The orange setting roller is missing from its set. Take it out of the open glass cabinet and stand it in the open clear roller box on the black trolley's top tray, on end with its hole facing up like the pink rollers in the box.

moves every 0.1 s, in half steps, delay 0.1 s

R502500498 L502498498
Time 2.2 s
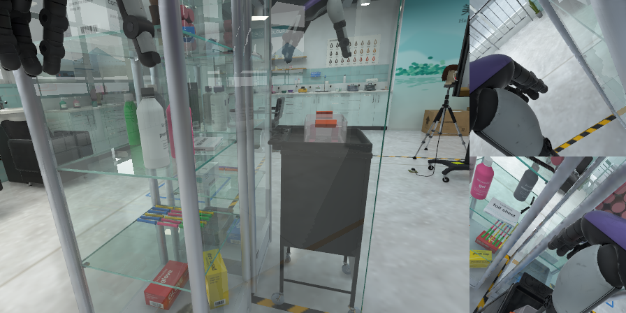C517 R577476491500600500405500532168t526481716i537682718m507683719r478684713l451681680e717372428 L448487351500600500595500469168t526519716i537318718m507317719r478316713l451319680e495456226

Ri499500500m500497500
Ri496500500m500466497r500482502l500496502
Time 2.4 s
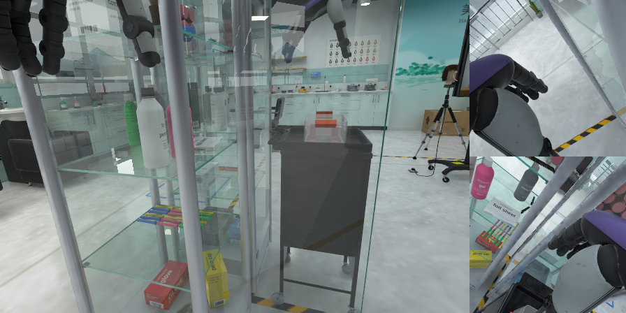C517 R577476491500600500405500531168t526482716i537682718m507683719r478684713l451681680e717372428 L447487351500600500595500469168t526519716i537318718m507317719r478316713l451319680e495456225

R504496499i493500499m501423474r501428488l503461511
Ri492500499m503406433r503397448l510407492
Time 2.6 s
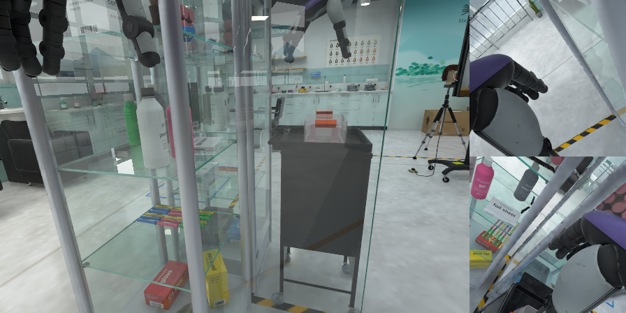C517 R577476491500600500405500531163t526482716i534682718m507661718r478672714l451677682e717372428 L447487351500600500595500469168t526519716i537318718m507317719r478316713l451319680e495456225

Ri494501499m503433426r504414407l513395443
Rm503473448r503462420l509434421
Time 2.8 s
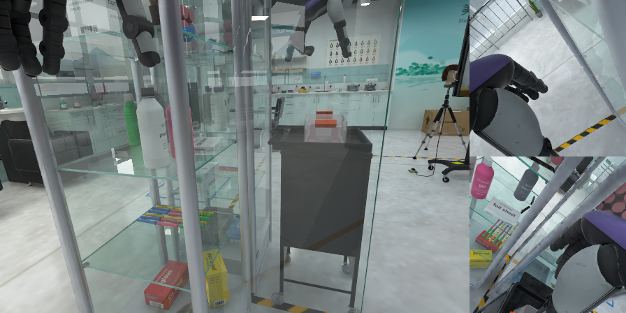C517 R577476491500600500405500532128t526481716i529682717m509589671r479589679l457607684e717372428 L447487351500600500595500469168t526519716i537318718m507317719r478316713l451319680e495456226

Ri499500500m501494480r502494459l502482439
Rm501498489l500501477
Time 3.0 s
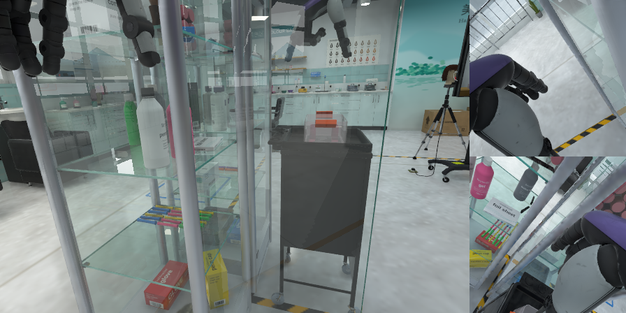C517 R577476491500600500405500532122t526481716i527683717m510576639r482570621l463565621e717372428 L447487351500600500595500469168t526519716i537318718m507317719r478316713l451319680e495456226

Rm500500492r500500497l500503492
Rr500500498l501502495
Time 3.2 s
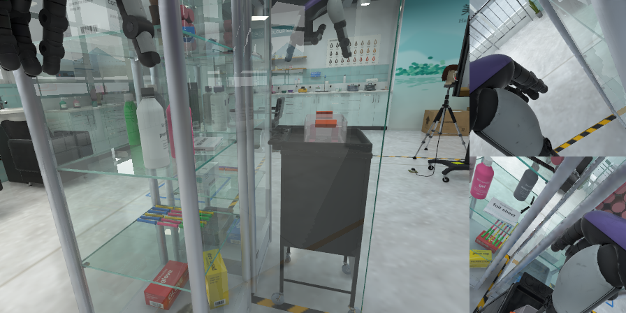C517 R577476491500600500405500532122t526481716i527683717m511575632r483570617l462567609e717372428 L447487351500600500595500469168t526519716i537318718m507317719r478316713l451319680e495456225

Rt500502501i499493502
R500508498501498504500t500510501i499483502
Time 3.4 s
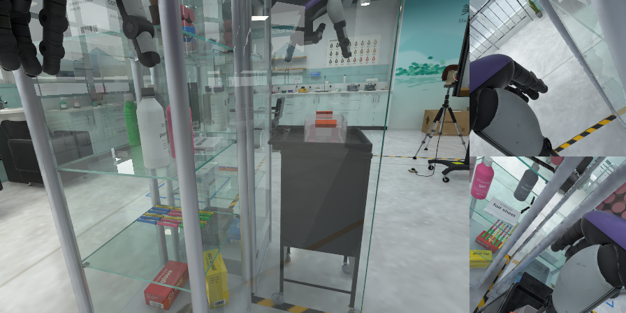C517 R577476491500600500405500532122t526481716i527682717m511576630r483570616l462569606e717372428 L447487351500600500595500469168t526519716i537318718m507317719r478316713l451319680e495456225

R497526495500494510500t500513502i500482502
R491550494501490518500t500513501i500488500 L504498499
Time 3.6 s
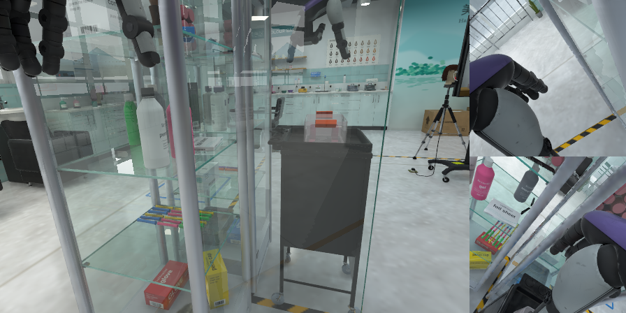C517 R576477491498600500405498530110t526486717i526669720m511576630r483570616l463569605e718373429 L447487351500600500595500469168t526519716i537318718m507317719r478316713l451319680e495456226

R485568491503488525500i500489500
R479582482505488529500i500489500
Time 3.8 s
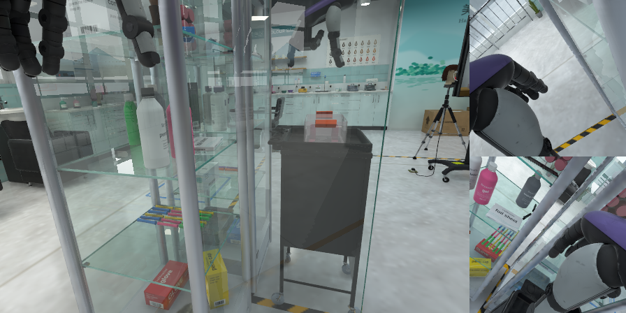C517 R574484491491600501404491526098t526494718i526662720m511576630r483570616l463569605e722378433 L447487351500600500595500469168t526519716i537318718m507317719r478316713l451319680e495456225

R472586474506488534500i500488500e507580579
R467586469508490534500t500503498i500489500e501584580
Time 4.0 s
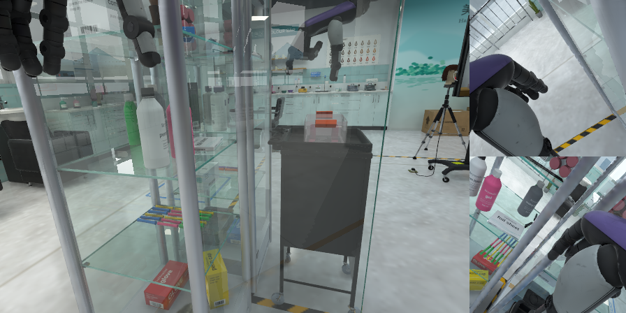C517 R570493489479598502404479521091t527498719i526654720m511576630r483570616l463569605e727386439 L448487351500600500595500469168t526519716i537318718m507317719r478316713l451319680e495456225

R468584467510492532500t500510500i500489500
R466578463510494531500t500512500i500488500
